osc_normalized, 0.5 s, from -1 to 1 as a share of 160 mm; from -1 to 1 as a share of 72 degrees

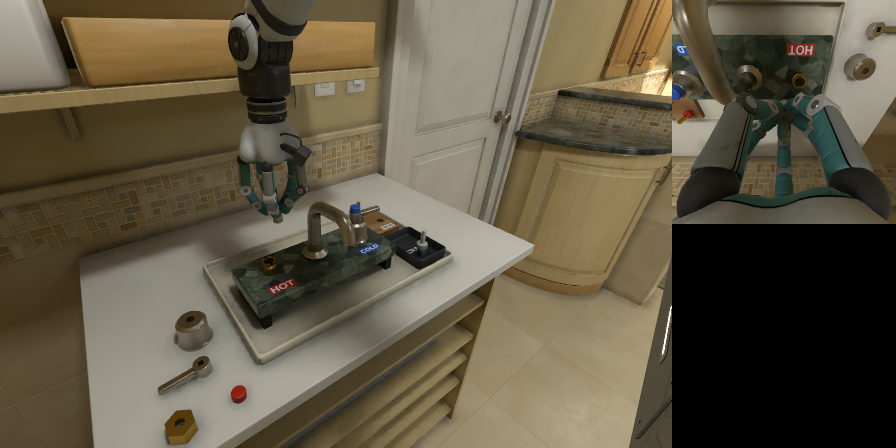R 648 50 200, 0 0 -100, 89 45 0, 18, tips 0 -16 145, 16 -5 146, 11 14 147, -10 14 146, -16 -4 146. Base. Camera 205 346 469, 61 -61 -51, -71 -71 0

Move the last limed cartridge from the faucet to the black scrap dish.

[-0.106, -0.644, 0.243, 0.001, 0.004, 0.036, 0.71, 0.000, 0.000, 0.000, 0.000, 0.000, 0.000, 0.000, 0.000, 0.000, 0.000, 0.000, 0.000, 0.000, 0.000, 0.000, 0.000, 0.000, 0.000]
